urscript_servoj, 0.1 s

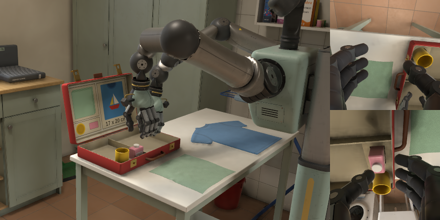R joints 114 -12 -121 79 -43 26 14, 522 184 137, 3 24 -97, -100 8 -1, 31, tips 0 -25 145, 23 23 147, 0 23 147, -23 23 147. L joints 151 63 -144 123 -79 21 -44, 418 376 217, 0 -1 -100, 100 -6 0, 53, tips 0 37 145, 23 -33 147, 0 -34 147, -23 -34 147. Torso joints 686. Base. Camera -326 1386 662, 52 -81 -28, -83 -55 6
servoj([1.9892, -0.2033, -2.1145, 1.3701, -0.7502, 0.4613, 0.2404]) # right
rq_move(193) # right
set_thumb([0.000, -0.025, 0.145]) # right
set_index([0.023, 0.023, 0.147]) # right
set_middle([0.000, 0.023, 0.147]) # right
set_ring([-0.023, 0.023, 0.147]) # right
servoj([2.6283, 1.0989, -2.5141, 2.1448, -1.3857, 0.3741, -0.7627]) # left
rq_move(147) # left
set_thumb([0.000, 0.037, 0.145]) # left
set_index([0.023, -0.033, 0.147]) # left
set_middle([0.000, -0.034, 0.147]) # left
set_ring([-0.023, -0.034, 0.147]) # left
set_torso([0.686])
set_base([0.000, 0.000, 0.0000])

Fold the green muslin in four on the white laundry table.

servoj([2.0240, -0.1365, -2.1012, 1.5277, -0.7916, 0.4161, 0.2742]) # right
rq_move(202) # right
set_thumb([0.000, -0.024, 0.145]) # right
set_index([0.023, 0.022, 0.147]) # right
set_middle([0.000, 0.022, 0.147]) # right
set_ring([-0.023, 0.022, 0.147]) # right
servoj([2.5270, 1.0379, -2.4618, 2.2057, -1.2961, 0.3308, -0.6282]) # left
rq_move(190) # left
set_thumb([0.000, 0.025, 0.145]) # left
set_index([0.023, -0.021, 0.147]) # left
set_middle([0.000, -0.022, 0.147]) # left
set_ring([-0.023, -0.022, 0.147]) # left
set_base([0.000, 0.000, 0.0003])
